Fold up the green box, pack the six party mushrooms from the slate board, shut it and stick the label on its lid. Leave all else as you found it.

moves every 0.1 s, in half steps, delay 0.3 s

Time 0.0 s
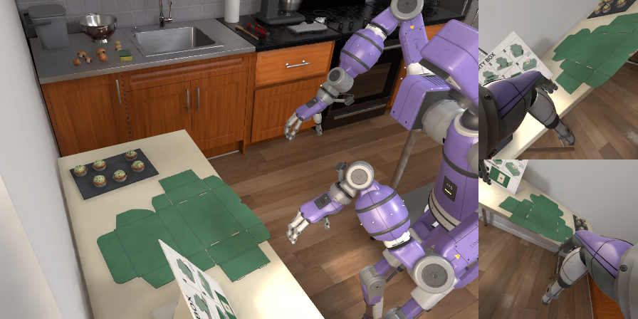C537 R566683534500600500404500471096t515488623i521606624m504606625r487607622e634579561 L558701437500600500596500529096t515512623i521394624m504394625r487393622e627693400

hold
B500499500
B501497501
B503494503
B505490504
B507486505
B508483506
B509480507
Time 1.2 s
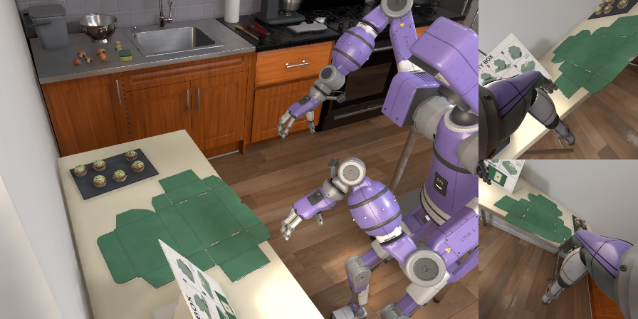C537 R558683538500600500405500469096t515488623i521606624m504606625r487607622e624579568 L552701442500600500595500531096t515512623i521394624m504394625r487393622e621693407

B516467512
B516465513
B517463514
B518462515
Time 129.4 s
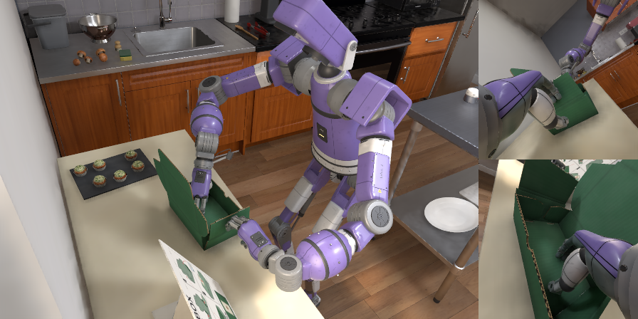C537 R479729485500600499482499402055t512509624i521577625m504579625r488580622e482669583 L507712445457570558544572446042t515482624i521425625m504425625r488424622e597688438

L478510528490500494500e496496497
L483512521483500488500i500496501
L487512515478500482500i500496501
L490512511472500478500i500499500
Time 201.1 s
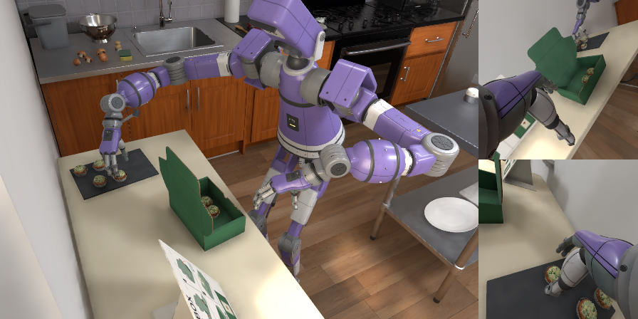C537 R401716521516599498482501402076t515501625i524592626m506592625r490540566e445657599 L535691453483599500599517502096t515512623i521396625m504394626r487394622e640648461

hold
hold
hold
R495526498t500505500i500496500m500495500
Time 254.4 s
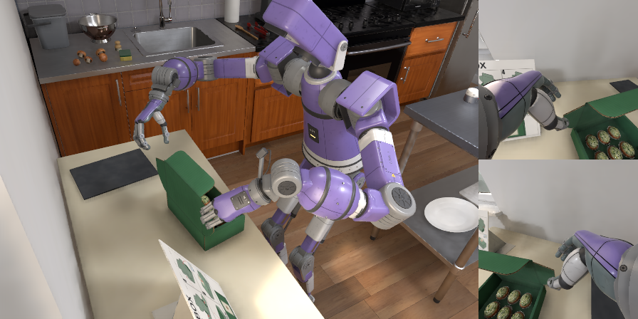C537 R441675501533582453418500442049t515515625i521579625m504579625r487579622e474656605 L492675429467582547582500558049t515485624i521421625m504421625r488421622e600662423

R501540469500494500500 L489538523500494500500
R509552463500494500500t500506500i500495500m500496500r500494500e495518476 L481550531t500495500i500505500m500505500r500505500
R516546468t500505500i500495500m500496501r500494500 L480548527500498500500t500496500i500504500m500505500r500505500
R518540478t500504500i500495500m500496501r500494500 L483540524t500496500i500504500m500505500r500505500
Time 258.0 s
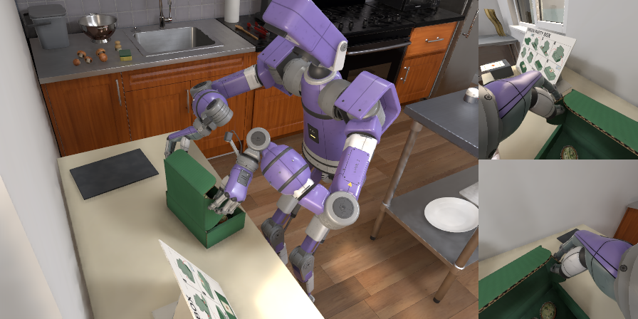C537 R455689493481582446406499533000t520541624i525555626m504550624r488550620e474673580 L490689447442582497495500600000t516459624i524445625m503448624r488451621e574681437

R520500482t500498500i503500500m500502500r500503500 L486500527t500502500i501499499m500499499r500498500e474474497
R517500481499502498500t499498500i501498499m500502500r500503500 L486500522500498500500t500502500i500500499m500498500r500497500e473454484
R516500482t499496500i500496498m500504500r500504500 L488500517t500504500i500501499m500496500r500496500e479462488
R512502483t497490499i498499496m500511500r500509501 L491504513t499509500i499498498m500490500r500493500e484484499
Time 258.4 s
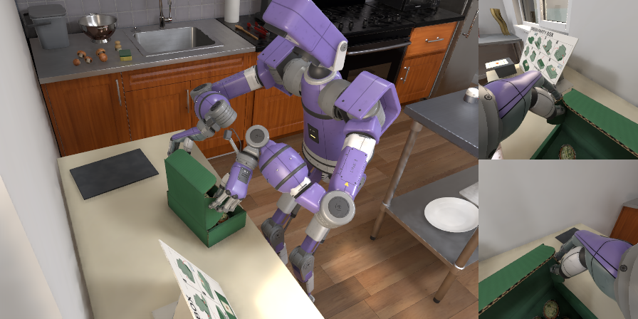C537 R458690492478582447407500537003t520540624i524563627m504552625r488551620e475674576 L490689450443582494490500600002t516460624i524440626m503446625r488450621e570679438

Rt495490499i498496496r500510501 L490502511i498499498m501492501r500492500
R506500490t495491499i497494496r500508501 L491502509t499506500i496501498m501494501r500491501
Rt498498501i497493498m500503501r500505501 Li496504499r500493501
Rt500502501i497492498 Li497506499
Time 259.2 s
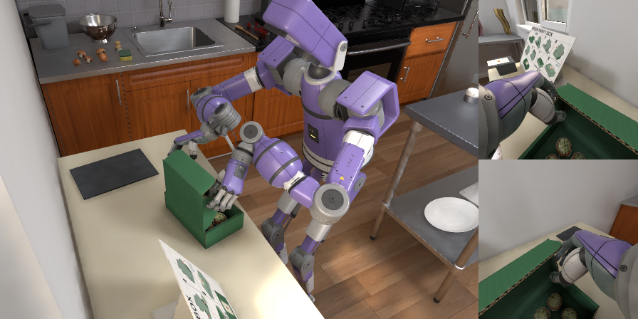C537 R460690489478582447408500538023t515528625i520567625m504564625r488565622e475675572 L488689453442581493489500599022t515470624i520430625m504436625r488436622e567675437

Li500508498
Li500508498
Rt500497500i500496499m500503500r500503500 Lt500504500i501504498m500496500r500496500
R499500494502496499500t499491499i501503499m500508500r500508500 L494502501500504500500t500510500i501497499m500490500r500490500
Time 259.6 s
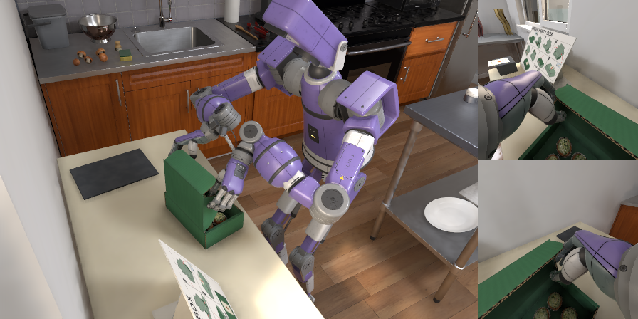C537 R460689489478582447408500538021t515529625i520565625m504564626r488565622e475675573 L488689453443582493488500599021t515470624i519432626m504436625r488435622e567675437

R495500494502494499500t499484499i501511500m500513500r500513500 L493500499500506500500t500515500i501490500m500486500r500490500
R492500497502492499500t500483500i501517500m500516500r500515500 L497500495499508498500t500517500i502483500m500485500r500484500
R492500506500492500500t500484500i501523499m500515500r500516500 L504500494501508497500t500516500i502480500m500485500r500484500
R493500512500490500500i501520498m500511499r500512500 L508500489500510500500i502483499
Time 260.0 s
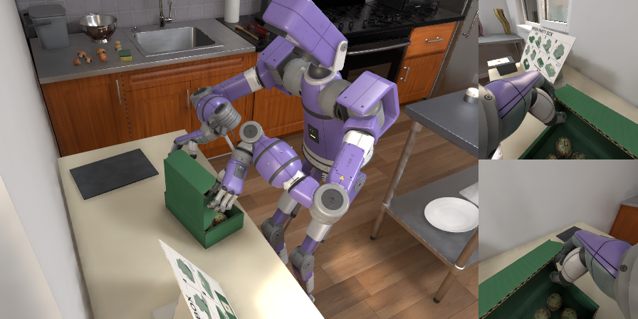C537 R460689488478582447407500538030t515524624i520568625m504570626r488570622e475675573 L487689452442581494489500599032t515476624i519428625m504429625r488429622e567675436

R492500515500488500500t500495500i501514499m500506500 L512500488500512500500i500494500m500494500
R489500514500488500500i500500501 L511500486500512500500i500503501
R489500514500488500500i500494501 L510500484500512500500
R489498514500490500500i500493501 L510498484500510500500i500504500
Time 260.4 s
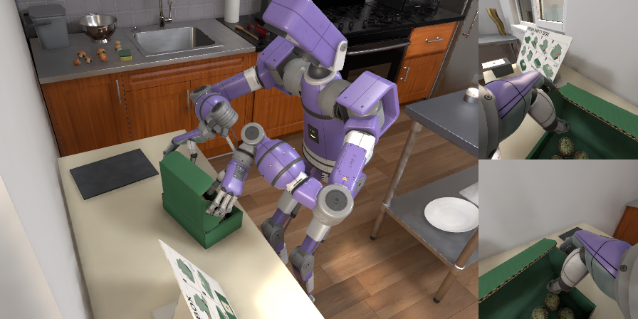C537 R459689490482582446405500532070t514506624i521593624m504587625r488588622e474674578 L488689451442582497495500600069t515494624i522406625m504413625r488412622e572674434

R490494516500490500500 L513494485500510500500
R491486522500486500500 L519486484500514500500
R490478529500482500500e497472555 L525478484500518500500
R490468536500480500500e497464563 L532468483500520500500
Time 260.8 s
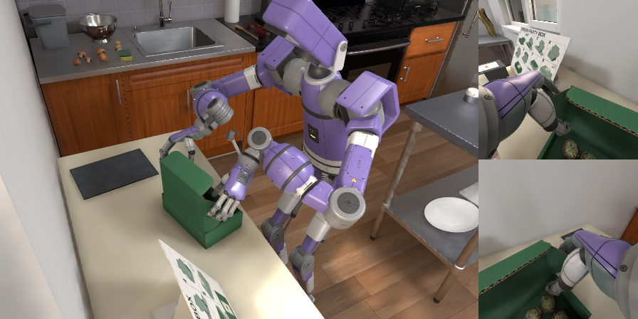C537 R457689492486582444403500524069t515505624i521589625m504588626r488589622e474673584 L490689448442582502503500600069t515495624i521411625m504411625r488411622e578673431

R488460541500478500500 L536462478500522500500
R480466543500464500500 L534466469500536500500
R473474537500450500500 L529474464498550501500e608450475
R473482528497444508500 L519482466493556503500e603450484
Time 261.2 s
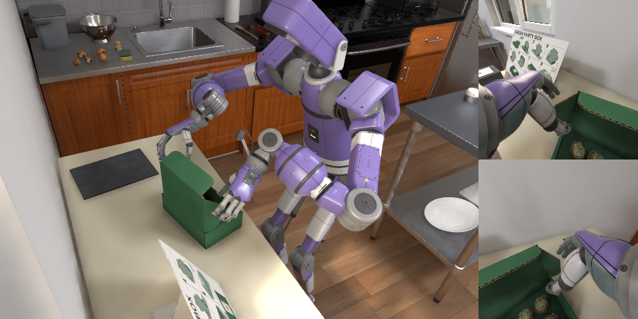C537 R455684498493582443401500512069t515505624i521589625m504588626r488589622e474666596 L496684445443582509516500599069t515495624i521412625m504411625r488411622e589668426

R477486517492446517500 L511486473485554510500
R480490509490448525500 L501490479481552516500
R481496502489450527500 L497496484478552519500
R486498498488450530500 L493498486475550521500
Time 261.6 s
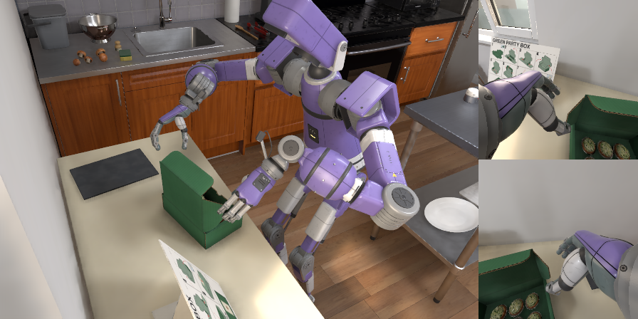C537 R451679505510582443403496478069t515505624i521589625m504588626r488589622e478658613 L501679439448582525548504588069t515495624i521412625m504411625r488411622e609659423

R488500494488450530500 L492500488475548521500
R488500494486452531500 L491500491475548521500
R488500494485458529500 L491500491476544520500
R488500494486462527500 L491500491476540520500e505482497
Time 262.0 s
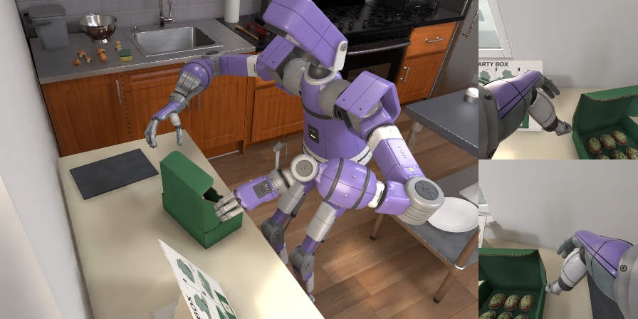C537 R448678505515580441420475446069t515505624i521589625m504588626r488589622e481656619 L500677436447580530574525563069t515495624i521412625m504411625r488411622e618656424

R490500494490464525500 L492500493478536519500e498484496
R492500493489468523500e499542479 L492500493482532518500e493502499
R494500492490466525500 L490502494482532518500e484534503
R494502492488462526500 L488502494478536519500e475558508
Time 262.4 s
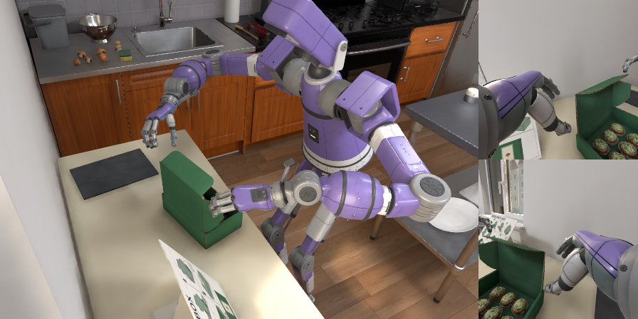C537 R446677504517577439445456429069t515505624i521589625m504588626r488589622e481657618 L499677435446578533584544532069t515495624i521412625m504411625r488411622e619652423

R493500490487460528500 L488502497476540520500e465564510
R494502487486458531500 L486502498475544521500
R500504480486458531500 L482502504475542521500
R511510468490464525500 L474508519480536518500
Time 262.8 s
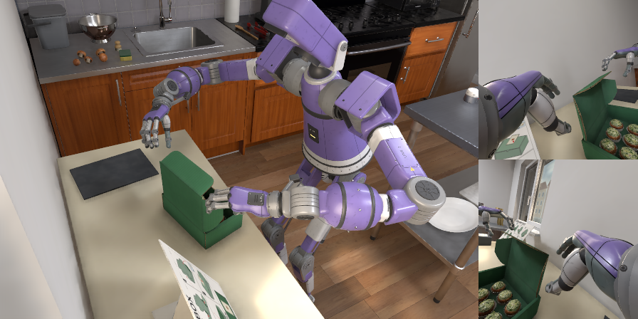C537 R444677503519575437473442423069t515505624i521589625m504588626r488589622e480668611 L497677433445575535582558505069t515495624i521412625m504411625r488411622e615662425

R516512464492474517500 L471510527484526514500
R511506477498488510500 L481508520
L494502507
R503500501500500500500 L503498501500500500500
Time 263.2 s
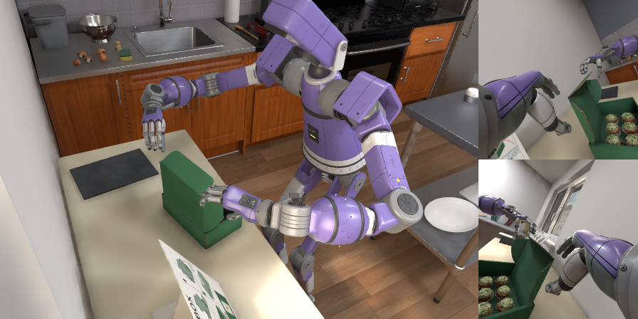C537 R446678498522574436505434426069t515505624i521589625m504588626r488589622e478674599 L492678436445574539570566474069t515495624i521412625m504411625r488411622e604671427

L502500499
hold
hold
hold
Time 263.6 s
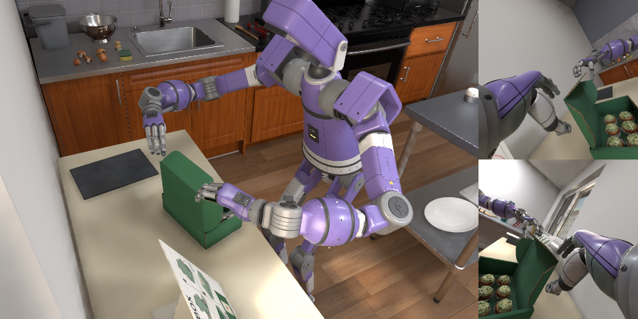C537 R447679496522574436510433426069t515505624i521589625m504588626r488589622e478674598 L491679437444573539568567471069t515495624i521412625m504411625r488411622e603671427

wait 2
R499500503 L498500501 B500500501
R497500508500502500500 L495500504500502500500 B501499504
R499500516500504500500 L491500509500504500500 B501498508
R498500523500506500500 L487500515500506500500 B502497512
R496500529500506500500 L483500519500506500500 B502496516
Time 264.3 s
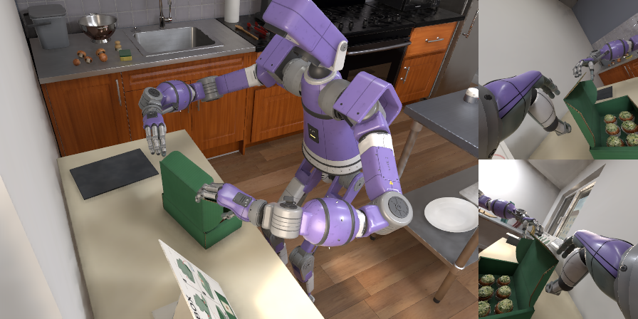C537 R446679496522574436509433426069t515505624i521589625m504588626r488589622e478674598 L491679437444573539568567471069t515495624i521412625m504411625r488411622e603672427

R498500532500506500500 L481500520500506500500 B503496519
R497500537500508500500 L477500522500508500500 B503496521
R497500537500508500500 L478500524500508500500 B504496521
R497500535500508500500 L480500523500508500500 B503496521
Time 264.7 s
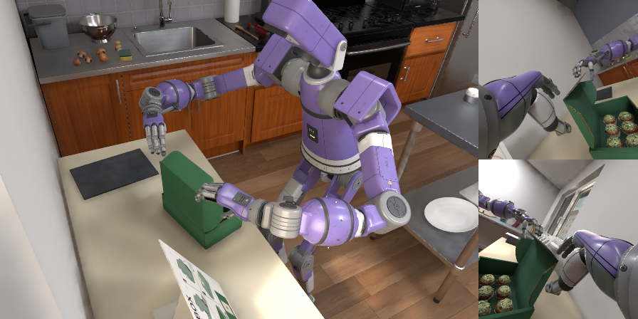C537 R446679496522574436509433426069t515505624i521589625m504588626r488589622e476674600 L491679438444573539568567471069t515495624i521412625m504411625r488411622e602672429

R498500532500508500500 L481500520500508500500 B503496519
R499500527500506500500e509486533 L485500516500506500500 B502496515
R498500519500504500500 L491500513500504500500 B502497511
R499500512 L494500507 B501498507
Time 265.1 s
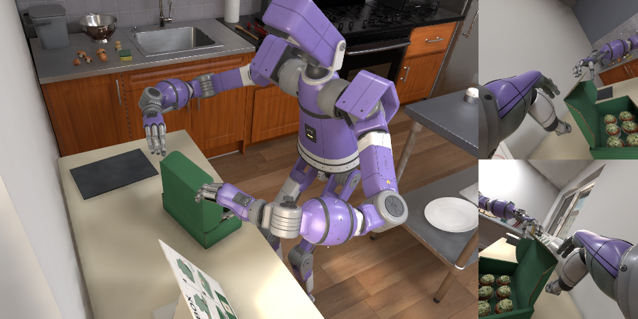C537 R446679496522574436509433426069t515505624i521589625m504588626r488589622e473672602 L491679437444573539568567471069t515495624i521412625m504411625r488411622e601674431

hold
L500500500
hold
hold
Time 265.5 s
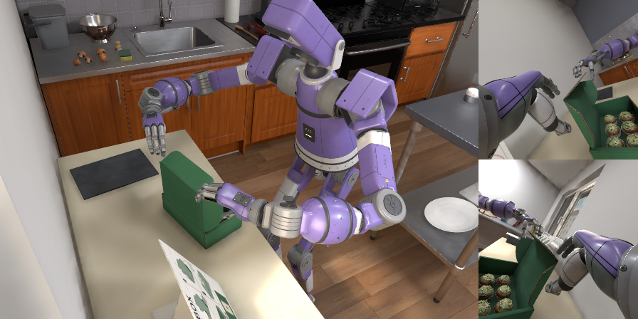C537 R446679496522574436510433426069t515505624i521589625m504588626r488589622e471671604 L491679437444573539568567471069t515495624i521412625m504411625r488411622e601674432

hold
hold
hold
hold
R483500492498492501500 L506500508500488500500
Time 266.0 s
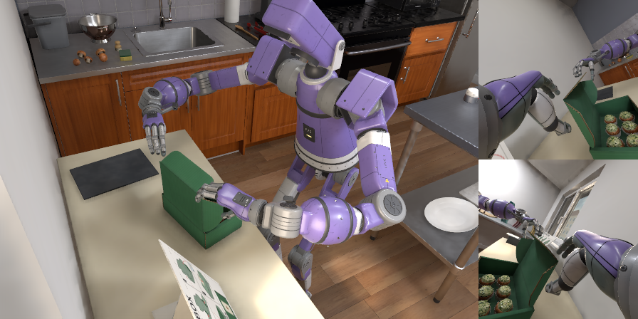C537 R446679496522574436510433426069t515505624i521589625m504588626r488589622e471671604 L491679438444573539568567471069t515495624i521412625m504411625r488411622e601674432

R472500482498484501500 L509500518499478503500
R491502471 L496504529499482503500
R519506465500496500500 L477506535
R533510462 L465508539
R534508464 L465508539
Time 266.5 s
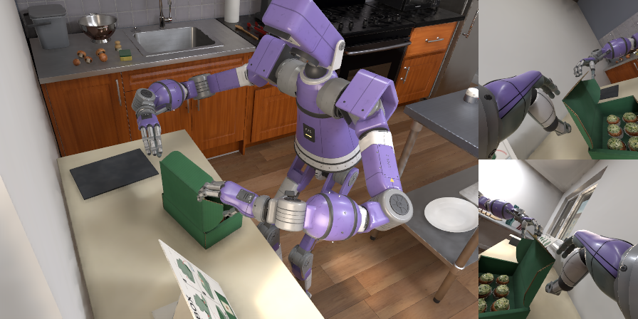C537 R443679493527573437515432428069t515505624i521589625m504588626r488589622e469673596 L491679440440573532570568478069t515495624i521412625m504411625r488411622e607674432

R534510464 L468510535
R530512470497498499500 L473512533500502500500
R527518487495488498500 L489518527504510505500
R527524505490476494500t501501500e507520481 L508526525506522508500
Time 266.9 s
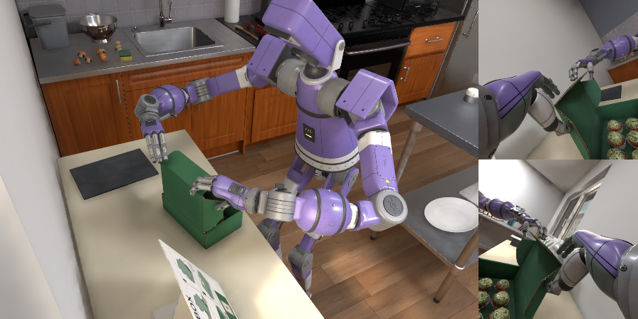C537 R450681485527573437515433428069t514504624i521589625m504588626r488589622e470675593 L484681448440573532570568478069t515496624i521412625m504411625r488411622e601675433

R530526521487460491500 L524528526509540514500t501498500
R533526528485448492500 L531526532511554515500e464536526
R533528527488442493500t502501500 L529528533510560511500i500501501
R533530524493438494500 L526530532506562508500
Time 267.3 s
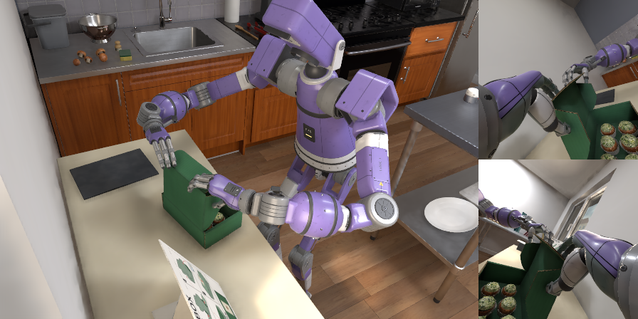C537 R456684486539568438523428435070t514504624i521589625m504588626r488589622e471679589 L485684454442569544563572471070t514496624i521411625m504411625r488411622e598682437

R532532520496436497500i499498501 L524532531504562503500t501498501
R534536519501436502500t501502501 L522536532499564498500
R532536516505440506500 L519538531492560497500i499502500
R529538515504448514500t500503501i500498500 L518538529486552498500i499500500r500501500
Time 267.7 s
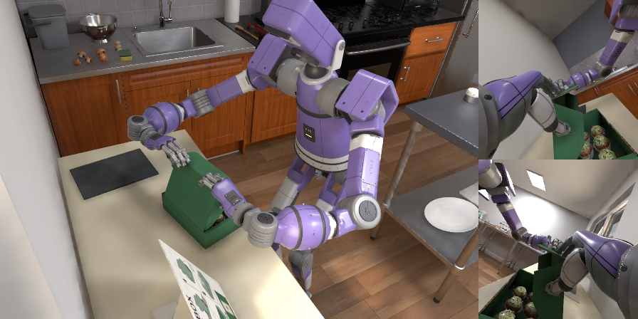C537 R464690492564563456544423454071t516504624i521590625m504588626r488589622e470680574 L492690461462563568542577452070t515496624i521410626m504411625r488411622e586684440

R528538518493468523500t499503500i500501500r500498500 L520538528478532510500t500493500i500501500m500502500r500504500
R525536519481488531500t499507500i500499500m500498500r500495500e500510538 L520536524473512522500t499491500i500502500e523506493
R522534518485490534500t498509500i500498500 L519534522469510519500t499492500
R519530511497486535500t499509500i500496500m501497499 L513530518466514507500i500503500m501503500r500502500
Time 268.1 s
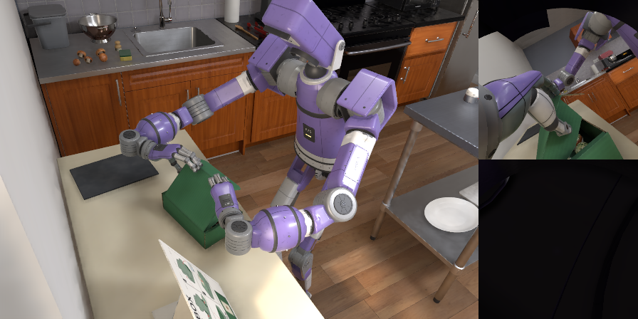C537 R470698496569569479564428472071t517503625i521589626m504589626r488589622e469678561 L497698466485569570522572434070t516496625i521411626m504411625r488412622e573681442

R514524502506488537500t499510500i500496500m501496499 L504522514463512497500t500493500
R509514500509492533500i500496500r500499500 L501514511466508494500t499493500
R499498503502498508500t498506500i500498500r500498500 L503498501490502498500t498495500i499500500m500501500r500501500
R487486506493504481500t498504500i499500500m500498501 L505486487520496504500t498496500i500499500
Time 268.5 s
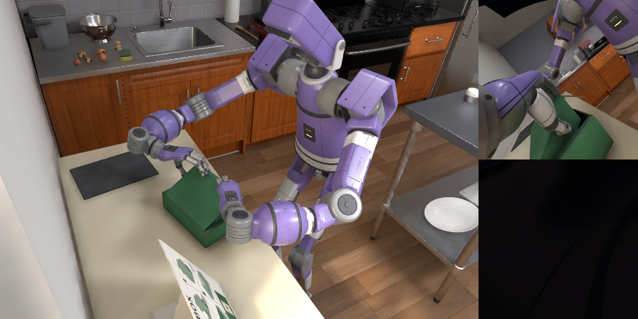C537 R473705499552583480581445481066t517506625i521587626m504588625r488585622e469678568 L500705469484583554512556418067t517495625i521413626m504413625r488416622e576680440

R475470508493512466500t498502500i499501500m500499501 L505470473536490505500t498497500
R469450508497516461500t498501500i500502500 L504452467538484500500t498499500i500499500
R461430505509514463500 L503432459536486487500t499499500m500501500r500502500
R460426504519506466500t499501500m500499500 L502426457533492476500t499503500i500499500m500498500r500494500e485472487
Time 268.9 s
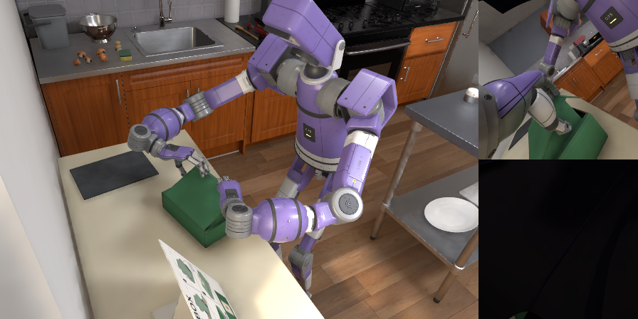C537 R471702500556580477577440480065t517507625i521587626m504587625r488583622e469678568 L500702468483579558512560421064t517493625i521413626m504413625r488417622e577680440

R471450500517502479500t500497500m500503500r500506500 L499448470520498482500
R487482500 L500480487
R500498500t500498500m500502500r500505500 L500498500502500499500
R501498502500500500500
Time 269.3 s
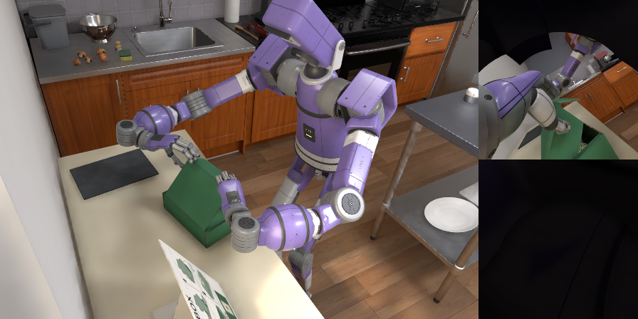C537 R464689500571567480561426470065t515507625i521588626m504586626r488584622e467674563 L501689461486567573525573437067t515494625i521412626m504412625r488413622e576677438

hold
hold
hold
hold
hold
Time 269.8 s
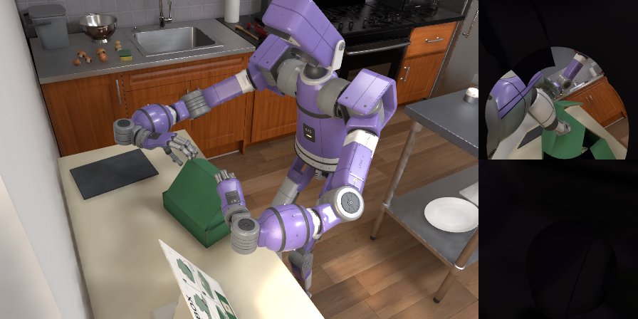C537 R464688501572567480560426469068t515505625i521588626m504589626r488589622e467673563 L501688461486567573526574438068t515495625i521412626m504412625r488411622e576677438

R498458510t500504500i500496500m500494500r500495500e492484520 L521482470499498498500
R498420519502502499500t500510500i500490500m500489500r500489500 L539468442497496499500
R505418515506512504500t500510500i500490500m500488500r500488500 L537466438491488495500
R516450501510520506500t500510500i500489500m500489500r500489500 L521482459487480491500
R523474489512528507500t500508500i500495500m500494500r500495500 L507490472483474488500
R526488481515532508500t500502500i500495500r500497500 L500496478481470487500
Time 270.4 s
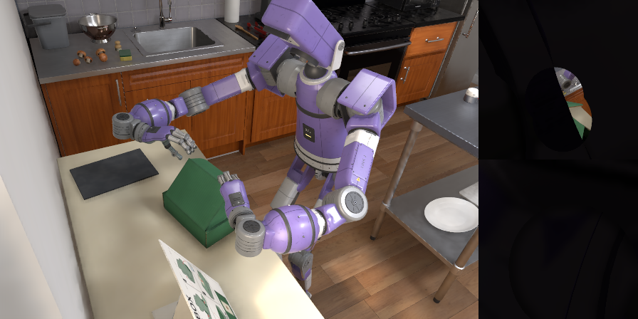C537 R464678503571567480560427468055t515511625i521581626m504581626r488581622e465670569 L505684453485568572527573437068t515495625i521412626m504412625r488411622e581673435

R529494477516536510500t500503500 L499496479481470487500
R530496475516536510500t500503499i500496499m500498499 L500496480481470487500
R531496476516536510500t500502500i500500499m500499500 L498496481481470487500e546478485
R528496476516536510500t500501500i500501500e501482548 L498496481481468487500e544474486
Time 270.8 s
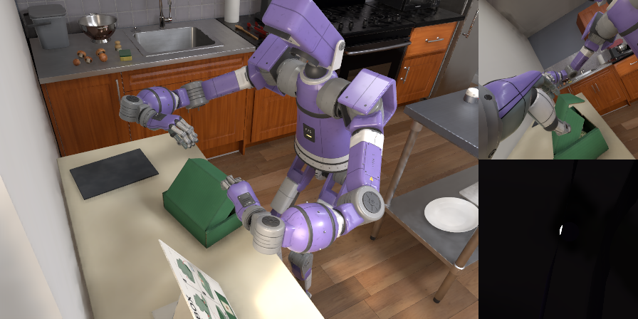C537 R468673500562574474556435449039t515519625i521573626m504573626r488574622e465670581 L507683447479578559545562436068t515495625i521412626m504412625r488411622e590671431

R530496475516536510500m500501500e499476545 L498496481481468487500
R530496475516536510500 L498498481481470487500
R530498475516536510500 L496500482481470487500
R530496475517536512500 L495500480481470487500
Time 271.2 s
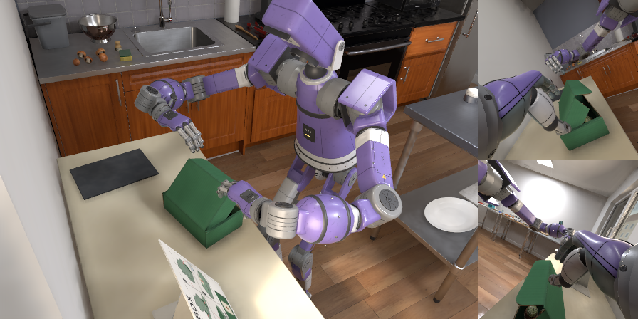C537 R474673495548582469545446429036t515521625i521573625m504572625r488573622e465667590 L506682442476587543565547440068t515495625i521412626m504412625r488411622e599666429

R530496475517536512500 L493502481481470489500
R529496473517536512500 L490504483481472489500
R529496473514534511500 L486508484481474489500
R529496473514536511500 L482516484483476488500
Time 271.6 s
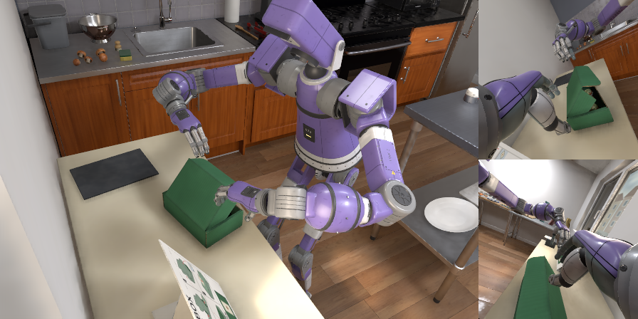C537 R480672490534589469529459414037t515521625i521573626m504573625r488573622e464662594 L505683438478594526580533450068t515495625i521412626m504412625r488411622e604662427

R529496473516536510500 L472528487487480491500
R529496473516536510500 L458542491490486494500
R531496472517536512500 L444564498494492496500
R529496473517536512500 L436578506e447528514
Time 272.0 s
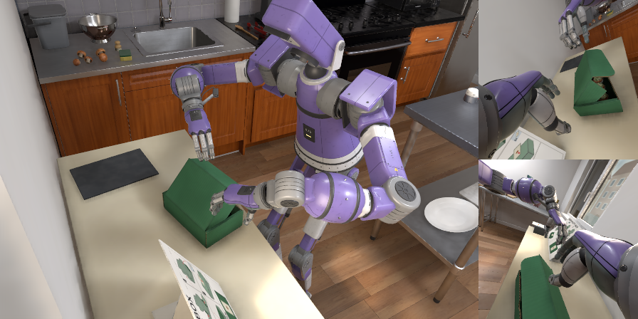C537 R485672484519594473509471405037t515521625i521573626m504573625r488573622e462657589 L502685434482598510590520462068t515495625i521412626m504412625r488411622e602659426

R528496471516536510500 L441590521e453534518
R528498471516534510500 L455586530
R529504473516534510500 L475560527
R526510476516530510500 L492520511
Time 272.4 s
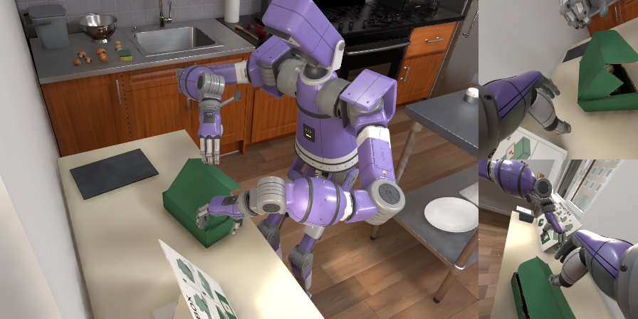C537 R491671479506598481487482402037t515521625i521573626m504573625r488573622e460655573 L491699434484599506593517466068t515495625i521412626m504412625r488411622e591665429

R522534481512524507500
R515556489507516506500
R506546495504508503500
R502518499
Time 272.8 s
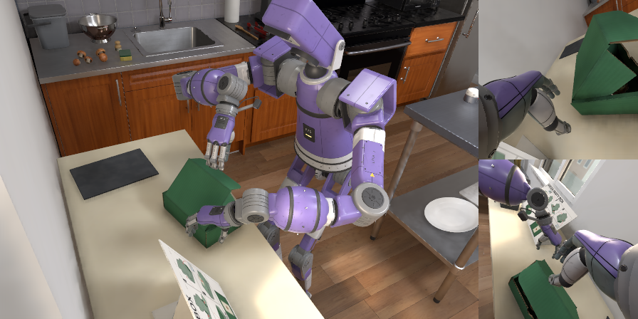C537 R496673474496600492466491406037t515521625i521573626m504573625r488573622e461653556 L486708438484599506593517466068t515495625i521412626m504412625r488411622e589668431

hold
hold
hold
hold
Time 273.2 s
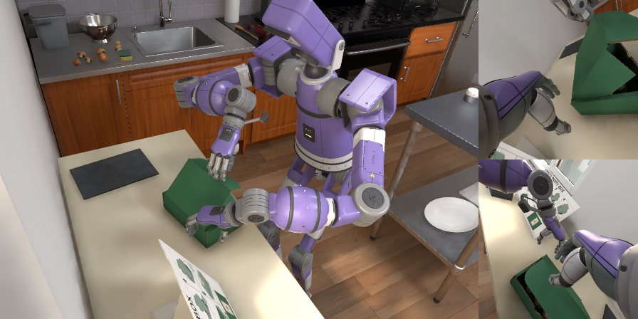C537 R497680473494600494461493408037t515521625i521573626m504573625r488573622e462656554 L486708438484599506593517466068t515495625i521412626m504412625r488411622e589668431

hold
R500498500
hold
hold
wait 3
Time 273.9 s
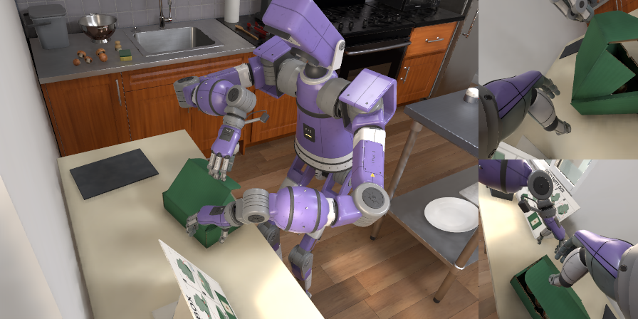C537 R497680473494600494461493408037t515521625i521573626m504573625r488573622e462656554 L486708438484599506593517466068t515495625i521412626m504412625r488411622e589668431

hold
R504520505502500499500 L499536516
R508540507 L498570532
R509548509499500503500 L503572534
R509546509493500508500e502524514 L507546523
R511546510485500516500e504528518 L508522512
R511544510480500523500e509534518
